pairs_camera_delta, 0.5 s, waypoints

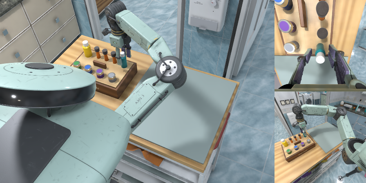R -66 -157 1304, 8 65 75, 46 -69 55, 51. Base. Camera 997, -8 -65 -75

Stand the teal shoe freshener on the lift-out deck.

position x=-6 y=-27 z=-40
